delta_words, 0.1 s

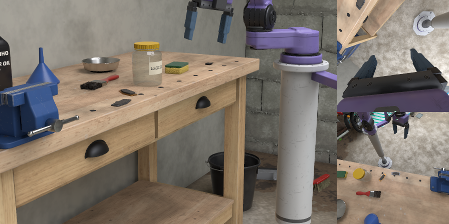R 96 177 1481, -18 98 0, 87 16 47, 94. Camera 1266, 0 25 97, 100 1 0

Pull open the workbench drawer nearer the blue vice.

R left 24 down 13 near 4 tipnear 7 tipleft 3
